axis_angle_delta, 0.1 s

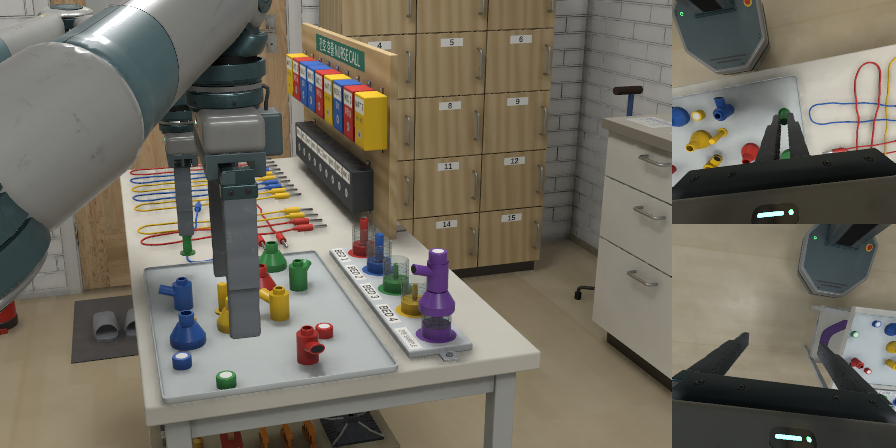R 445 -347 251, 0 0 -100, 0 100 0, 128. L 434 340 92, 0 0 -100, 0 100 0, 13. Base. Camera 379 -1044 540, 21 93 -31, 97 -23 -1

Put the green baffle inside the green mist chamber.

right position: 0.1 0.0 0.0; rotation: 0.63 0.77 0.07 0.1
left position: 5.6 -3.0 1.2; rotation: 0.01 -1.00 0.01 0.1; gripper: 0.0
base: 0.0 0.0 0.0
